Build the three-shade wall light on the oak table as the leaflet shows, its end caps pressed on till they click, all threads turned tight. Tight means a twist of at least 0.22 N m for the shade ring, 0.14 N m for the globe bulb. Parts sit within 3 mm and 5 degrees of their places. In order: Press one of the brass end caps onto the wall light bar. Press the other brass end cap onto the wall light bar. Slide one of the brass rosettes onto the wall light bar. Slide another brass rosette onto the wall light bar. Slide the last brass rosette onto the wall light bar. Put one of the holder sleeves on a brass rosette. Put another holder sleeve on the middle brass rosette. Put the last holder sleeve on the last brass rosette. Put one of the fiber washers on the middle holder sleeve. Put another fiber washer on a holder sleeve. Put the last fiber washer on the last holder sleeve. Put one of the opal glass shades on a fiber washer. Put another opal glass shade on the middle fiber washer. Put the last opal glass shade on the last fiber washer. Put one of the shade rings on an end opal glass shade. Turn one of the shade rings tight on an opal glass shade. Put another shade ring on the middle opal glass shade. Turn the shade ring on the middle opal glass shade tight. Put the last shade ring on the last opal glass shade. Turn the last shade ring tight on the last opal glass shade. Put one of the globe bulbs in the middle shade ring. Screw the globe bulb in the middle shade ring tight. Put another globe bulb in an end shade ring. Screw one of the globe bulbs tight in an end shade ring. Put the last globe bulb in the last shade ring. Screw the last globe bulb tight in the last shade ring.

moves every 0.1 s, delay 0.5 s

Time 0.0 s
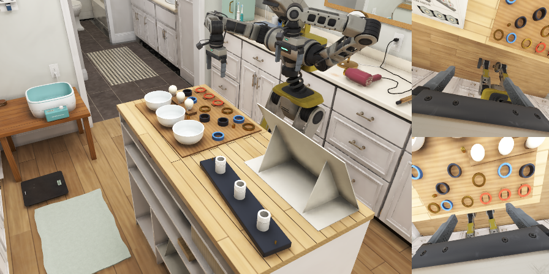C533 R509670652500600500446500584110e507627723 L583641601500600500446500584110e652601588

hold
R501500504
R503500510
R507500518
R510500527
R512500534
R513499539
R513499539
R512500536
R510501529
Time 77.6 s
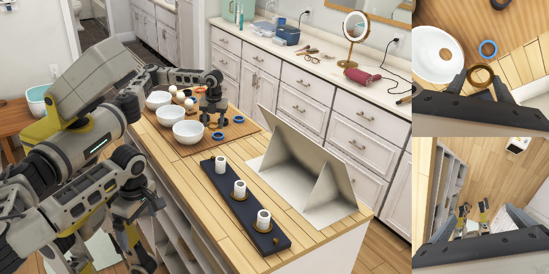C533 R457670402500600500457500410110e405629354 L506696566500600500597500477059e439650596

L507499449
L506500454
L504502465
L503504477
L501503489
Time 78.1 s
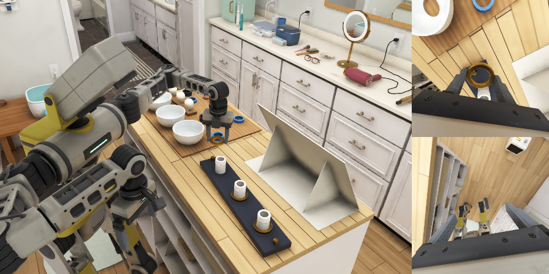C533 R457670402500600500457500410110e405629354 L510695536500600501597500477059e459648590

L500501497
hold
hold
hold
L500503500
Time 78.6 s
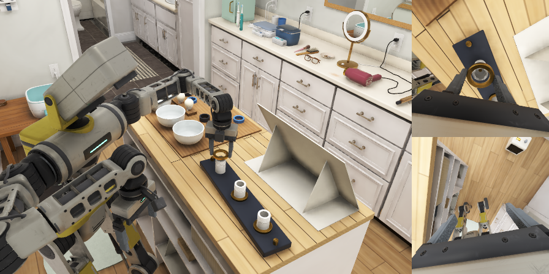C533 R457670402500600500457500410110e405629354 L512696517500600500597500477059e476648579

L500507499
L499510499
L499512500
L500517500
L500522500
L500523500e501501500
L500520500
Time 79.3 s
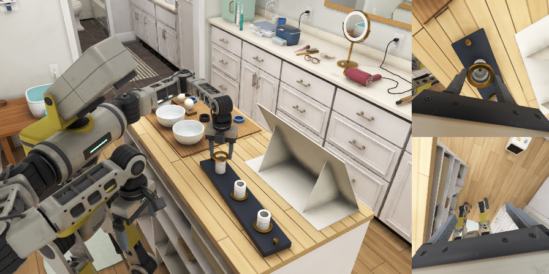C533 R457670402500600500457500410110e405629354 L512697516500600500597500477059e477649579

L500516500
L500513500
L500507500
L500502500
hold
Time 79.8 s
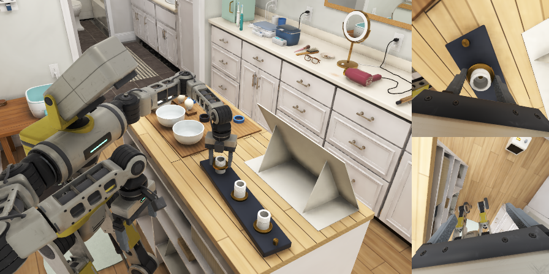C533 R457670402500600500457500410110e405629354 L512708516500600500597500477059e477650579

hold
L500500500500500500510
hold
hold
hold
hold
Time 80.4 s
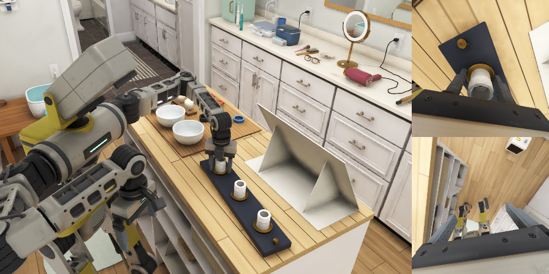C533 R457670402500600500457500410110e405629354 L512713516500600500597500477059e477651579

hold
L500489501
L500477501
L500465504
L501461509
L502470522
L502484535
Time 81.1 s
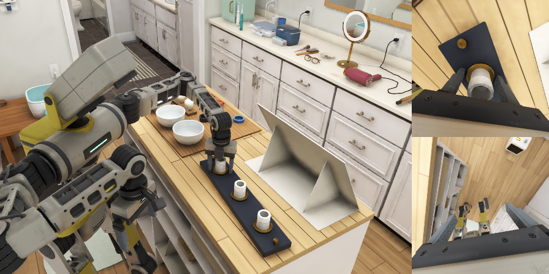C533 R457670402500600500457500410110e405629354 L512713516500600500597500477069e477651579

L503497545
L503505551
L503508553e468503518
L503508553e471504514
L504507553e474504510
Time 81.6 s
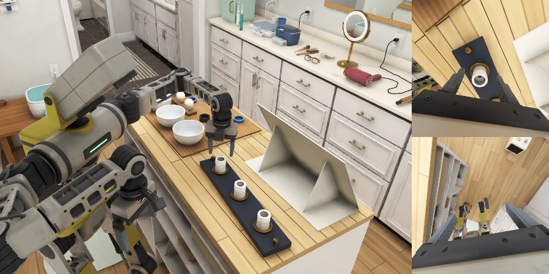C533 R457670402500600500457500410110e405629354 L513696523500600500597500477069e473648582

Re500501499 L504507554e477502508
L503508554e480501505
L503508553e484500504
L503508553e488501503
L504508553e492501502
